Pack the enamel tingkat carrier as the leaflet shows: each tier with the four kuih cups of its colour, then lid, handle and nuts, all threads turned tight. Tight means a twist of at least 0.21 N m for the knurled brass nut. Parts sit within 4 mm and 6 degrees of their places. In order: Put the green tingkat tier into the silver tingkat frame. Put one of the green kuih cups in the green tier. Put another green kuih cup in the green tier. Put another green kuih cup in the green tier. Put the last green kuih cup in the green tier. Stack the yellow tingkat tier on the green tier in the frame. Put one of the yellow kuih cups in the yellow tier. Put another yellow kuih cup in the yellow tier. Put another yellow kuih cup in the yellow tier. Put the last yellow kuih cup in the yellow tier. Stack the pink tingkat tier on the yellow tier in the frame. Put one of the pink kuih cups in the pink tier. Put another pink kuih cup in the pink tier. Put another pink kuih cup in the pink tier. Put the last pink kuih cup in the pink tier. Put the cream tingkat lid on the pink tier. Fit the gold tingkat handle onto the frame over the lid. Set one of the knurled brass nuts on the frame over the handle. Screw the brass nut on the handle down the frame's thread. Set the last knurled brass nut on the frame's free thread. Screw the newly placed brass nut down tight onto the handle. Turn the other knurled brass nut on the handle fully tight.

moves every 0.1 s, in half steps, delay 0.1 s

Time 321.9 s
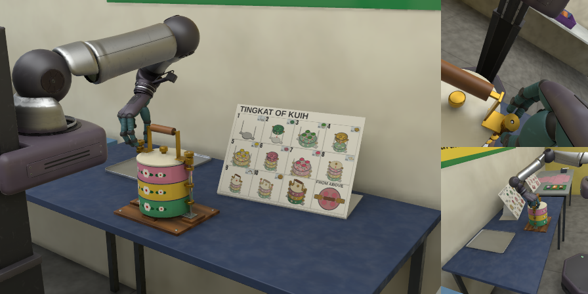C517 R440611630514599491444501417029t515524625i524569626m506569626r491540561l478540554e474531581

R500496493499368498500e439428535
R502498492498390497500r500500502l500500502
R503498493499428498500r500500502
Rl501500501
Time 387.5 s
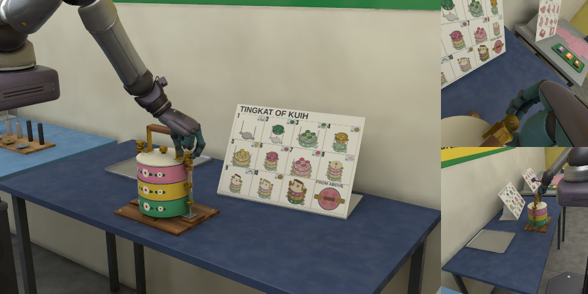C517 R477612601504599517597500477020t515529625i524564626m506563625r490543556l478542551e427499538

R500496500500486500500t500498500i500502500m500502500
R500498500500470500500t500496500i500504500m500504500
R500498500502442499500i499504500m500504500
R500500500502412499500
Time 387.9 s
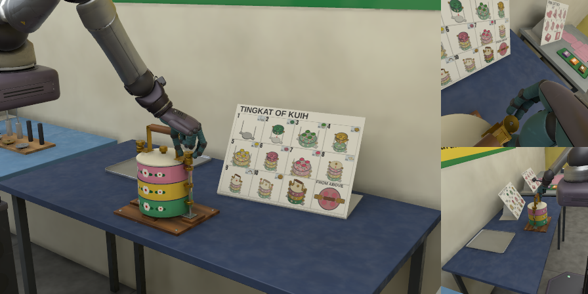C517 R477611602502599517599500486027t515524625i524567626m506566625r490543556l478542551e427497537

R502498499500386500500m500501500r500499502l500499502
R502498499500372500500r500499504l500499503
R500498500500366500500
R498500501500364500500e524518516
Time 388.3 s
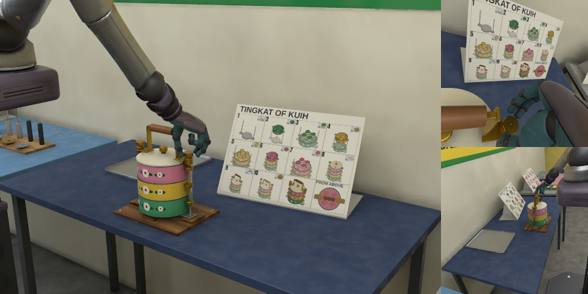C517 R478611602492598516589500546030t515523625i523569626m506568625r490542559l478541553e423493537

R497500499500362500500t500502499r500500502l500500502
R498500501500362500500
R498498501501372502500m500501500r500498503
R498498504501390502500r500499503l501500502
